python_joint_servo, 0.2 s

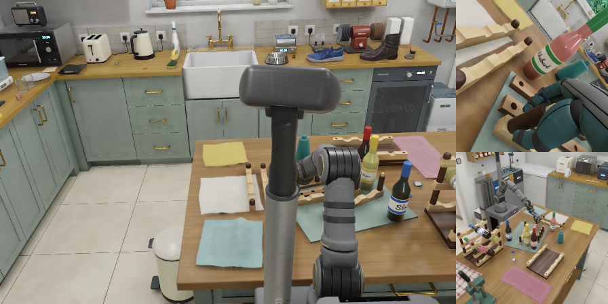R joints 7 24 8 106 -20 11 15, 571 9 66, 4 -3 -100, 100 2 4, 25, tips 13 21 104, 20 58 105, 9 57 105. Torso joints 579. Base. Camera -539 232 908, 86 2 -51, 0 -100 -4
arm.servo_j([0.125, 0.427, 0.146, 1.849, -0.343, 0.193, 0.265])
arm.gripper.move(0.025)
arm.move_thumb(0.013, 0.021, 0.104)
arm.move_index(0.020, 0.058, 0.105)
arm.move_middle(0.009, 0.057, 0.105)
torso.move(0.579)
base.move(0.000, 0.000, 0.000)

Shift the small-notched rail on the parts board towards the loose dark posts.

arm.gripper.move(0.031)
arm.move_thumb(0.013, 0.018, 0.104)
arm.move_index(0.020, 0.061, 0.105)
arm.move_middle(0.007, 0.061, 0.105)
